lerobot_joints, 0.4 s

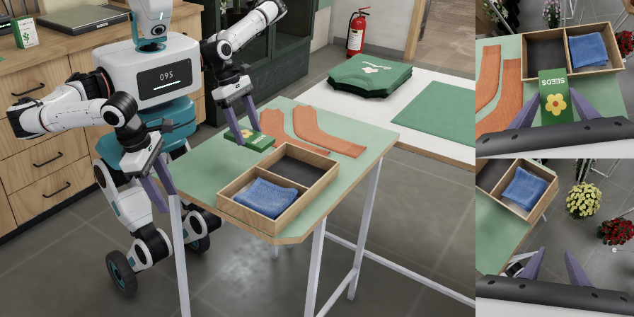R joints 107 48 -88 76 -74 91 -7, 566 -275 103, 17 25 -95, 61 -79 -10, 51. L joints 132 21 -110 109 -78 79 -85, 462 78 103, 40 10 -91, 24 -97 0, 76. Torso joints 214. Base. Camera 1333 -694 777, -64 54 -55, 64 76 -1
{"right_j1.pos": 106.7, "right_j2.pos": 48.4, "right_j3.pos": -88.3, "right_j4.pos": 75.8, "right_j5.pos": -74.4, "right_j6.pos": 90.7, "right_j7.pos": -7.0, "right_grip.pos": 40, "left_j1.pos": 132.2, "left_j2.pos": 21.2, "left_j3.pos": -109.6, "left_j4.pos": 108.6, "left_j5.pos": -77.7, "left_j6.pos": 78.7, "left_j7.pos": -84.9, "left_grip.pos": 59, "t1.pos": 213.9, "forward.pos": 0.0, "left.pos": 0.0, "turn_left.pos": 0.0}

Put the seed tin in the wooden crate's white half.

{"right_j1.pos": 107.4, "right_j2.pos": 55.3, "right_j3.pos": -88.8, "right_j4.pos": 81.1, "right_j5.pos": -77.4, "right_j6.pos": 92.5, "right_j7.pos": -18.1, "right_grip.pos": 40, "left_j1.pos": 124.4, "left_j2.pos": 5.5, "left_j3.pos": -109.5, "left_j4.pos": 76.6, "left_j5.pos": -77.5, "left_j6.pos": 79.7, "left_j7.pos": -100.6, "left_grip.pos": 53, "t1.pos": 214.0, "forward.pos": 0.0, "left.pos": 0.0, "turn_left.pos": 0.0}
